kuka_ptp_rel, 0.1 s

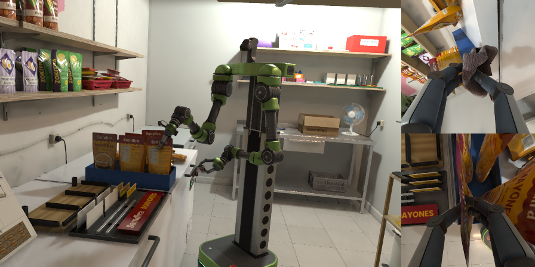R joints -26 26 102 -4 -80 145, 651 -21 1083, 36 -31 -88, -65 -76 0, 0, tips 0 -9 147, 12 1 146, -12 4 147. L joints -83 -18 107 -49 -89 50, 327 -67 916, 94 -31 -14, 4 51 -86, 0, tips 0 11 145, 12 -7 147, -12 -5 147. Torso joints 680. Base. Camera 1457 1576 1477, -55 -82 -17, -83 55 6

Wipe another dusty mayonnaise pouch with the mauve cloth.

R: PTP_REL {A1 0.07, A2 -0.10, A3 -0.17, A4 0.05, A5 0.27, A6 -0.03}
L: GRIP(0.0)
